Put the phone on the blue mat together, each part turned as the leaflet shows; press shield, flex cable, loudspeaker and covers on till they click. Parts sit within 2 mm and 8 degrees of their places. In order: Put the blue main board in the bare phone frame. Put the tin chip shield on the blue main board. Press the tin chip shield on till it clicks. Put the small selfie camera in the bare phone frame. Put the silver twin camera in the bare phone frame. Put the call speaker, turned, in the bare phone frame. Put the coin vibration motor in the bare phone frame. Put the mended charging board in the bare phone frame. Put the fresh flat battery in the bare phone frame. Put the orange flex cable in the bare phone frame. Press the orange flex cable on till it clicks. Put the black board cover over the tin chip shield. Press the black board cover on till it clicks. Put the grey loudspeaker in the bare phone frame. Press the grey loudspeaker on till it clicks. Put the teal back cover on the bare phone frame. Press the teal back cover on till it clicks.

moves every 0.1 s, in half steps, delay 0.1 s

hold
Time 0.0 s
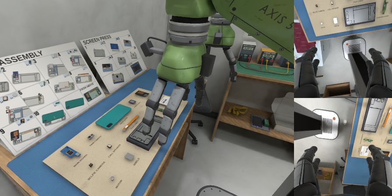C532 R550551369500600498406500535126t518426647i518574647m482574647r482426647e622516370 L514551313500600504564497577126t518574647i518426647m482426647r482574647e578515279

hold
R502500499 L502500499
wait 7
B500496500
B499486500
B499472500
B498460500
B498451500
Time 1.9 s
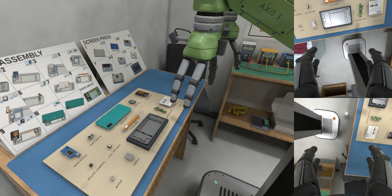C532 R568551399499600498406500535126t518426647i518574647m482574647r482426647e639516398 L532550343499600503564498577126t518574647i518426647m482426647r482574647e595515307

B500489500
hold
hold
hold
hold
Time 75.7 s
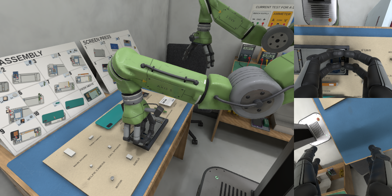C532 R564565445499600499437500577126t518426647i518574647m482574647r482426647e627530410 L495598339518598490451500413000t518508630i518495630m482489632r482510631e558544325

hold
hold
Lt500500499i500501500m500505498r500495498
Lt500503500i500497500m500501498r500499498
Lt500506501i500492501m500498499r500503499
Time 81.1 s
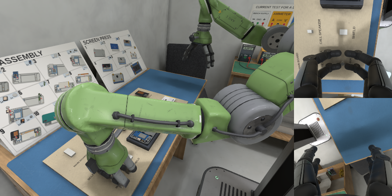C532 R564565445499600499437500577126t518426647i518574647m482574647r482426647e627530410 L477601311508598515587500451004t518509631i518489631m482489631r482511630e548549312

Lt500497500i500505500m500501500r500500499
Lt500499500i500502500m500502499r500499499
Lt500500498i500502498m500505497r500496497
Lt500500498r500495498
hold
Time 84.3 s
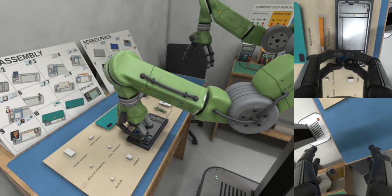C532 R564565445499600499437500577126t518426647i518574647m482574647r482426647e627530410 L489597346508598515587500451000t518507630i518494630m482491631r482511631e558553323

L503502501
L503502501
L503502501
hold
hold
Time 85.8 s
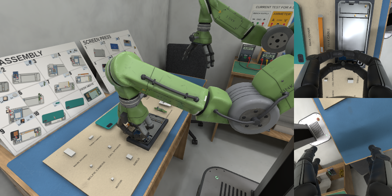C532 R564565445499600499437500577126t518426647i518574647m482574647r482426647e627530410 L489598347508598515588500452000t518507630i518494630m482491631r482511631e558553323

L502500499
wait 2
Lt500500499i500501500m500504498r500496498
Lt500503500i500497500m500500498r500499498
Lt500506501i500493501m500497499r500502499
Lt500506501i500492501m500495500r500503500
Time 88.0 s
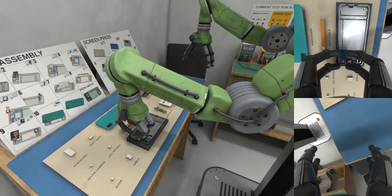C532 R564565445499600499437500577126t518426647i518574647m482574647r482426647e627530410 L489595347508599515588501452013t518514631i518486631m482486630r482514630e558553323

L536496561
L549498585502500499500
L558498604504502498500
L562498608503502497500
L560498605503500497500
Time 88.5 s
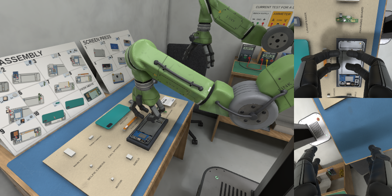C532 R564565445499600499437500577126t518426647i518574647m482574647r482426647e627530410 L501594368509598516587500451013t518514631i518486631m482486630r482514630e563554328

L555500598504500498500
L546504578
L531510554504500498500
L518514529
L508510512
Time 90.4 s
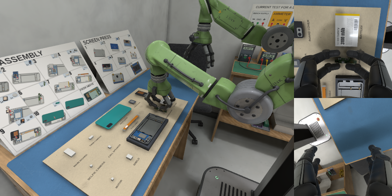C532 R564565445499600499437500577126t518426647i518574647m482574647r482426647e627530410 L513599390510598518587500451013t518514631i518486631m482486630r482514630e567556334

L502506499
L501504497
hold
hold
Lt500497500i500503500m500503500r500497500
Lt500495500i500505500m500505500r500495500
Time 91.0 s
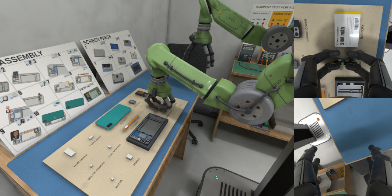C532 R564565445499600499437500577126t518426647i518574647m482574647r482426647e627530410 L513601390510598518587500451013t518514631i518486631m482486630r482514630e567556334

Li500505500m500505500
Lt500496500i500505500m500505500r500495500
Lt500496500i500505500m500505500r500495500
Li500505500m500500499r500500499
Lt500496500m500500499r500500499
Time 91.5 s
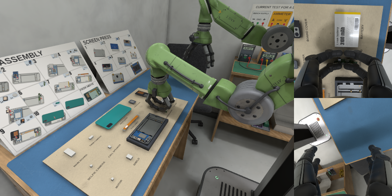C532 R564565445499600499437500577126t518426647i518574647m482574647r482426647e627530410 L513601390510598518587500451000t518508631i518492631m482491631r482509631e567556334

Lt500500499i500503498m500504498r500496498
Lt500500498m500505498r500495498
Lt500499498i500504497m500506498r500494498
Li500503498
hold
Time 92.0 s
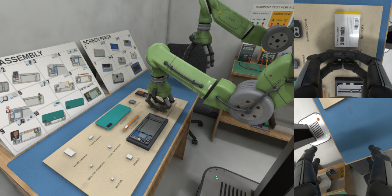C532 R564565445499600499437500577126t518426647i518574647m482574647r482426647e627530410 L513601390510598518587500451000t518507630i518494630m482491631r482510631e567556334

L502496499
L502490499
L500478500
L499468494
L495470480
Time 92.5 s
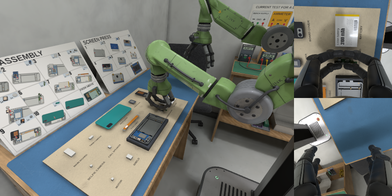C532 R564565445499600499437501577126t518426647i518574647m482574647r482426647e627530410 L513598390510598518587500451000t518507630i518494630m482491632r482509632e567556334

L492480462
L485492443
L480498432
L485508441
L488514459499500503500
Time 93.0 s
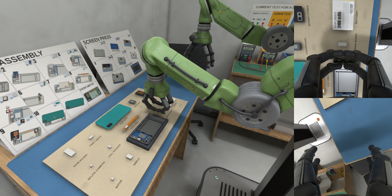C532 R564565445499600498437501577126t518426647i518574647m482574647r482426647e627530410 L509594377510598519587501451000t518507630i518494630m482491632r482509632e567556330

L495514478
L499510492
hold
hold
hold
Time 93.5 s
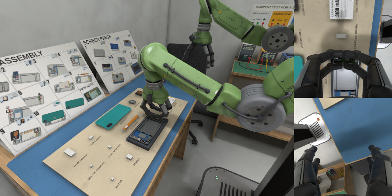C532 R564565445499600499437501577126t518426647i518574647m482574647r482426647e627530410 L508597373509598518587501451000t518507630i518494630m482491632r482509632e569557328

hold
hold
Lt500499499
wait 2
L501500497
L501502497499502498500i500502499
L501504497
L500506496499500498500
hold
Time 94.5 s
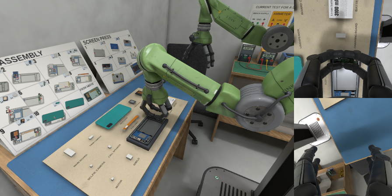C532 R564565445499600499437500577126t518426647i518574647m482574647r482426647e627530410 L508598373510598518587500451000t518508630i518495630m482491632r482509632e568557328

L501502497
hold
L502500499
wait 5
L502496499
L503496501503502501500
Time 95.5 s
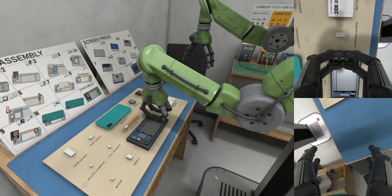C532 R564565445499600499437500577126t518426647i518574647m482574647r482426647e627530410 L508599372510598517587500451000t518508630i518495630m482491632r482509632e568557328

hold
L502500499501500502500
hold
L502500499
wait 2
L500498500
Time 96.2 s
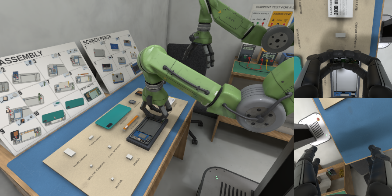C532 R564565445499600499437500577126t518426647i518574647m482574647r482426647e627530410 L508599373510598518587501450000t518508630i518495630m482491632r482509632e569557328

L499496498
Lt500498500i500503499
L502500499
hold
L502500499t500499499i500502498
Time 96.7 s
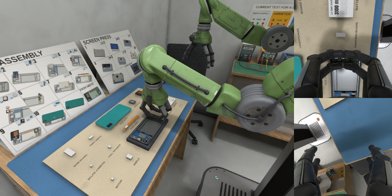C532 R564565445499600499437500577126t518426647i518574647m482574647r482426647e627530410 L508599373510598518587501450000t518507630i518494631m482491632r482509632e568557328

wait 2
Lt500500499i500501499m500505497r500495497
Lt500503500i500497500m500501498r500499498
Lt500506501i500493501m500497499r500503499
Li500492501m500495499r500505499
hold
Li500497500
Lt500501500r500501500
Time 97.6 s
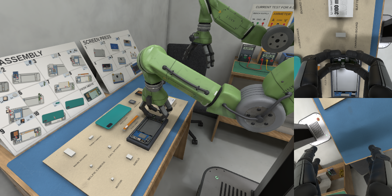C532 R564565445499600499437500577126t518426647i518574647m482574647r482426647e627530410 L508599373510598518587501450010t518513631i518487631m482487630r482513630e568557328

hold
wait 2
L502494499
L502488499
L502480499
L503476501500504500500t500503500i500497500m500498500r500502500
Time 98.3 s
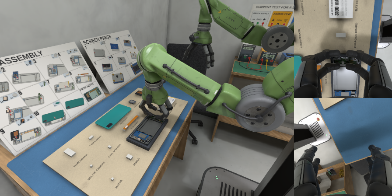C532 R564565445499600499437500577126t518426647i518574647m482574647r482426647e627530410 L508597373510598518587501450012t518514631i518486631m482486631r482514630e568557328

L507482506500514500500t500508500i500492500m500492500r500508500
L511492510498528501500t500513501i500487500m500487500r500513500
L518498516496548502500t500516502i500483502m500483502r500517502
L522500521496566502500t500512503i500487503m500487503r500513503
L524500524497578503500t500507502
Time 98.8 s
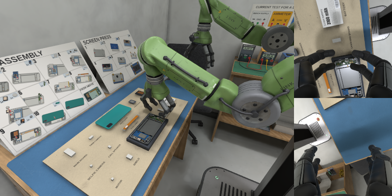C532 R564565445499600499437500577126t518426647i518574647m482574647r482426647e627530410 L510594375513598514570501428043t518530632i518471632m482471632r482529632e567555330

L525500526498584505500
L527498525498586505500
L524498524498586505500i500499500m500499500r500501500
L521500523501586506500
L520500524501588506500
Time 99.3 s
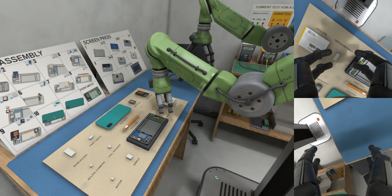C532 R564565445499600499437500577126t518426647i518574647m482574647r482426647e627530410 L517594382514599500499500400052t518534634i518466634m482466633r482534633e567551335

L517500523501586506500
L515498524502586505500
L513500525504586505500
L511500526504586505500
L510500528506586504500
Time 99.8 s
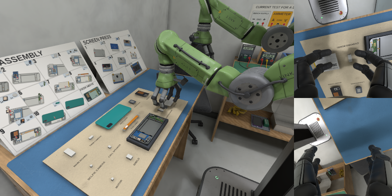C532 R564565445499600499437501577126t518426647i518574647m482574647r482426647e627530410 L520595389506600494427500432053t518534634i518466634m482466633r482534633e569548338

L509498529506586504500
L509500531505586502500
L508500533507586501500
L507498534507584501500
L506498532506578499500
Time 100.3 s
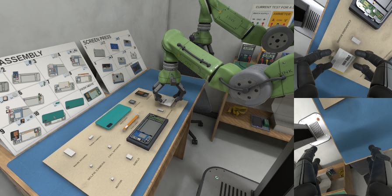C532 R564565445499600499437500577126t518426647i518574647m482574647r482426647e627530410 L522595397500600497400500506053t518534634i518466634m482466633r482534633e570547341

L506502528504564500500
L505506520504546498500
L502506510502526499500
L502504504503510501500
L502502499
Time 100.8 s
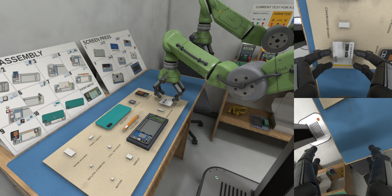C532 R564565445499600499437500577126t518426647i518574647m482574647r482426647e627530410 L523596403500600499413500549053t518534634i518466634m482466633r482534633e569546343

hold
hold
hold
Le498478501
Le498478501
Le498482501
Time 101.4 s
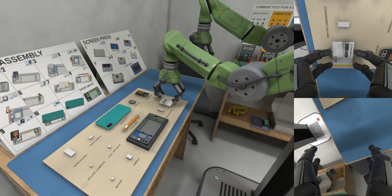C532 R564565445499600499437501577126t518426647i518574647m482574647r482426647e627530410 L523597404500600500413500549053t518534634i518466634m482466633r482534633e570546343

Le498484501
Le498484501
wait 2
L502502499
L502504499
L502508499
L502512499
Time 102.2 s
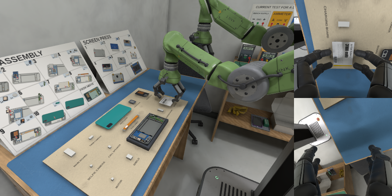C532 R564565445499600499437500577126t518426647i518574647m482574647r482426647e627530410 L523597404500600500413500549053t518534634i518466634m482466633r482534633e570546343

L503512501
L502512499
L502510499
L499506498
L502502499
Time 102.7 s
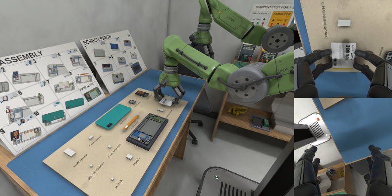C532 R564565445499600499437500577126t518426647i518574647m482574647r482426647e627530410 L523601404500600500413500549053t518534634i518466634m482466633r482534633e570547343

hold
Lt500500499r500497497
L501500497t500498499i500503500m500503500r500497500
Lt500495498i500507498m500507498r500494499
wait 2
Lt500496499r500494499
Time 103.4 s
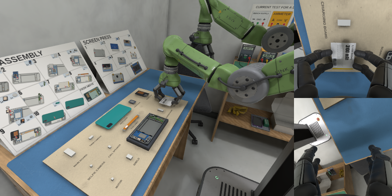C532 R564565445499600499437500577126t518426647i518574647m482574647r482426647e627530410 L523601404500600500413500549049t518533633i518468633m482468633r482532633e570547343

Li500506499m500506499
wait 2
L501496497
L501490497
L499478498
L498468496
L495472485
L489480466
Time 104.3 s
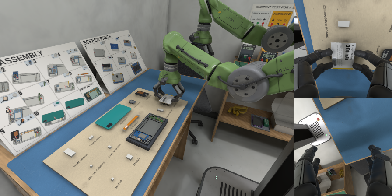C532 R564565445499600499437501577126t518426647i518574647m482574647r482426647e627530410 L523597404500600500413500549049t518533633i518468633m482468633r482532633e570546343

L478490442
L467496421
L461500408
L458500402
L459500400
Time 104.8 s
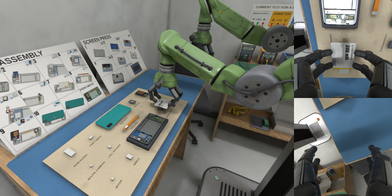C532 R564565445499600498437501577126t518426647i518574647m482574647r482426647e627530410 L516594387500600501413499549049t518533633i518468633m482468633r482532633e571546335

L458498401
L460498406
L464500415
L473506435
L483512457
